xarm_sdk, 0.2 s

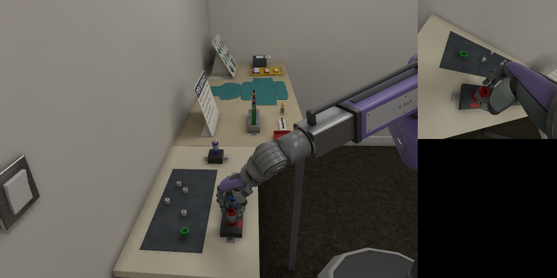R 601 335 67, -1 -1 -100, 94 -34 -1, 32, tips 15 24 122, 24 71 123, 6 71 123, -9 30 74, -18 31 65. Base. Camera 423 1030 671, 28 -84 -46, -96 -29 -6
arm.set_servo_cartesian([601.2, 334.8, 67.5, -179.7, 0.6, 70.1])
arm.set_gripper_position(290)
arm.move_thumb(14.5, 23.8, 122.2)
arm.move_index(23.7, 70.7, 122.7)
arm.move_middle(5.9, 70.5, 122.6)
arm.move_ring(-8.6, 29.7, 74.3)
arm.move_little(-17.7, 30.8, 65.0)
base.move(0.0, 0.0, 0.0)

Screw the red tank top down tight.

arm.set_servo_cartesian([601.2, 334.4, 67.6, -179.8, -0.1, 98.6])
arm.set_gripper_position(292)
arm.move_thumb(14.6, 23.5, 122.3)
arm.move_index(23.7, 70.6, 122.7)
arm.move_middle(5.9, 70.2, 122.6)
arm.move_ring(-8.6, 30.7, 77.3)
arm.move_little(-17.5, 32.0, 69.1)
base.move(0.1, -0.1, 0.0)
